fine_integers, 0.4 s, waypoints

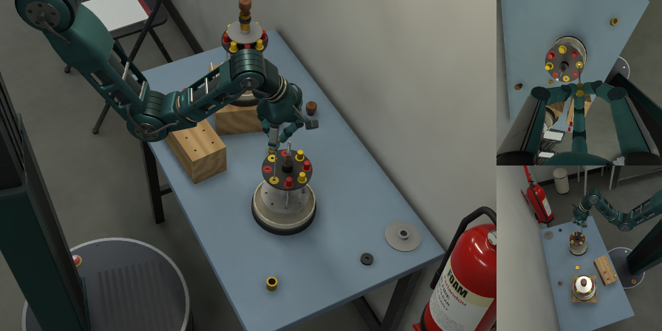R 490 -121 324, 0 0 -100, -100 -2 0, 8, tips 0 -11 151, 12 7 151, -10 6 151. Base. Camera 166 -1071 1503, 16 60 -79, 97 -25 1
48993,-12058,32428,22453,-21973,-41,784,0,-1141,15068,1189,686,15122,-998,576,15115,0,0,0

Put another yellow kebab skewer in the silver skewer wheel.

49012,-11998,19737,22448,-21964,-69,2176,0,1224,13478,-1952,-1079,12500,2103,-1024,12516,0,-2,4
